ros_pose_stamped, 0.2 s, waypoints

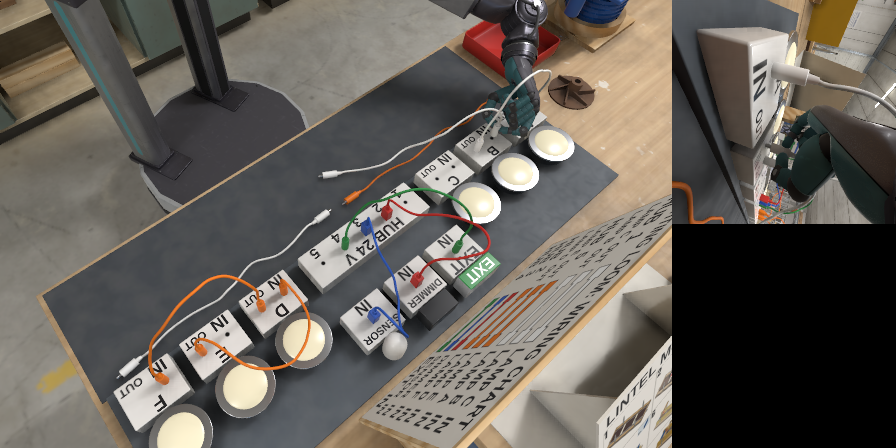R 833 -88 67, -32 -83 -46, 93 -37 2, 0, tips 18 36 105, 20 57 104, 7 32 70, -8 29 66, -17 30 60. Base. Camera 847 -764 769, -22 43 -87, 88 48 1
pose: {position: {x: 0.8325, y: -0.0877, z: 0.0666}, orientation: {x: 0.710, y: 0.475, z: -0.425, w: 0.298}}
gripper: {position: 0.0000}
thumb: {thumb_x: 0.0179, thumb_y: 0.0361, thumb_z: 0.1046}
index: {index_x: 0.0200, index_y: 0.0573, index_z: 0.1037}
middle: {middle_x: 0.0068, middle_y: 0.0324, middle_z: 0.0699}
ring: {ring_x: -0.0077, ring_y: 0.0286, ring_z: 0.0658}
little: {little_x: -0.0170, little_y: 0.0296, little_z: 0.0602}
base: {forward: 0.0000, left: 0.0000, turn_left: 0.000}

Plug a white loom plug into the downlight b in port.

pose: {position: {x: 0.8318, y: -0.0875, z: 0.0633}, orientation: {x: 0.710, y: 0.476, z: -0.425, w: 0.298}}
gripper: {position: 0.0006}
thumb: {thumb_x: 0.0187, thumb_y: 0.0437, thumb_z: 0.1000}
index: {index_x: 0.0212, index_y: 0.0496, index_z: 0.0997}
middle: {middle_x: 0.0068, middle_y: 0.0324, middle_z: 0.0697}
ring: {ring_x: -0.0084, ring_y: 0.0288, ring_z: 0.0625}
little: {little_x: -0.0151, little_y: 0.0302, little_z: 0.0628}
base: {forward: 0.0000, left: 0.0001, turn_left: 0.000}
